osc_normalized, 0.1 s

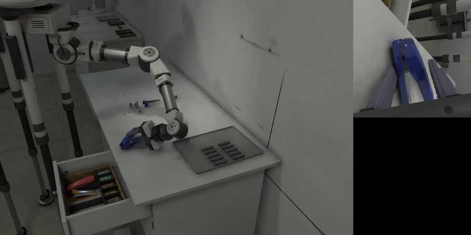R 555 -226 179, -86 26 -44, -43 12 90, 49. Base. Camera 843 -1331 942, -8 86 -50, 100 9 0

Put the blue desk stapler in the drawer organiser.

[0.033, -0.008, 0.014, -0.010, -0.026, 0.000, 0.11, 0.000, 0.000, 0.000]
